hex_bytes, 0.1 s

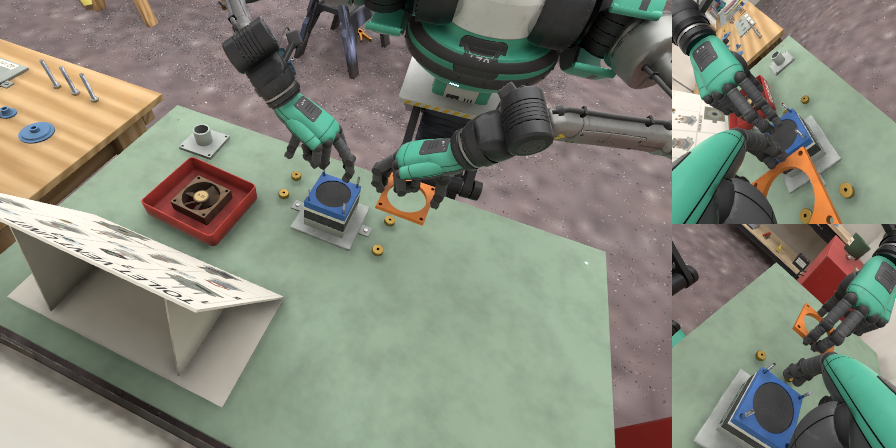R -1 469 488, 0 100 -3, 92 -1 -39, 96, tips 15 -12 123, 23 106 124, 6 106 126, -10 41 64, -22 39 58. L 155 457 414, 0 100 0, 92 0 -39, 79, tips 14 -1 125, 24 -94 126, 7 -95 125, -10 -43 56, -22 -42 51. Camera 1421, 5 80 60, 100 -7 0

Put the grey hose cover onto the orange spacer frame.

84E689800800800801000800800800800800800800800800800800800800800800803751804800800801560800800800800800800800800800800800800800800800
